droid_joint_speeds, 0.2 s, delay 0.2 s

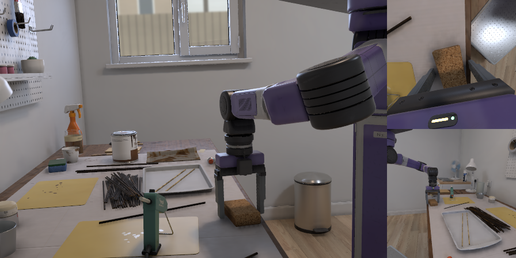R joints -12 82 105 134 -73 -85 3, 529 -255 19, 0 0 -100, -80 60 0, 90. Torso joints 328. Camera 1323 299 369, -74 -65 -15, -66 75 -4

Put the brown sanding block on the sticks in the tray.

[0.00, 0.00, 0.00, 0.00, 0.00, 0.00, 0.00, 0.79, 0.000]
